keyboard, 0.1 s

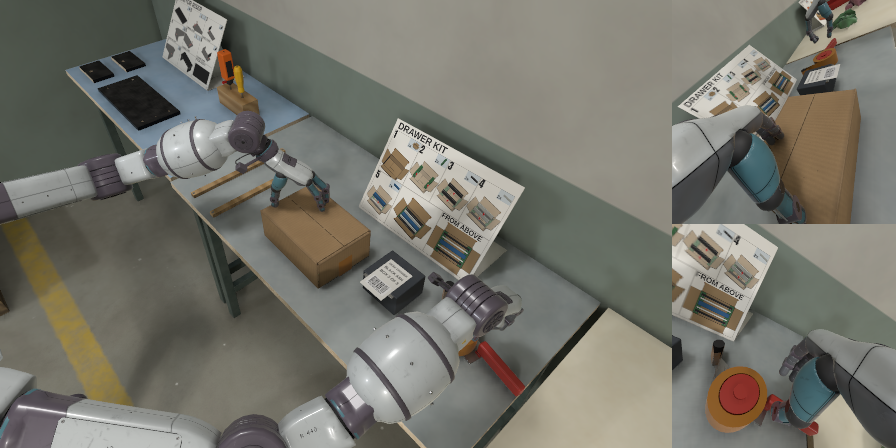R 330 891 562, 2 100 5, 84 -5 54, 47, tips 22 24 153, 30 91 155, 6 91 154. L -109 886 962, 3 100 0, -100 3 9, 114, tips 20 10 152, 30 -124 154, 6 -124 154. Base. Camera 1009, 0 71 70, 100 0 0

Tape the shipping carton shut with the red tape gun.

R> d3 f10 s2 k1 e1 L> x15
